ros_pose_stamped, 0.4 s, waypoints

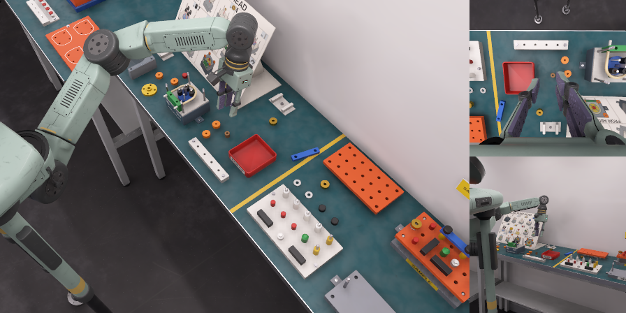R 697 -246 159, -20 6 -98, 31 95 -1, 30. Base. Camera 47 -761 1144, 44 34 -83, 58 -81 -3
pose: {position: {x: 0.6972, y: -0.2458, z: 0.1592}, orientation: {x: -0.156, y: -0.982, z: -0.013, w: 0.105}}
gripper: {position: 0.0302}
base: {forward: 0.0000, left: 0.0000, turn_left: 0.000}

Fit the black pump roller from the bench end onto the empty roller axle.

pose: {position: {x: 0.6970, y: -0.2462, z: 0.1593}, orientation: {x: -0.156, y: -0.982, z: -0.014, w: 0.105}}
base: {forward: -0.0052, left: -0.0392, turn_left: 0.000}
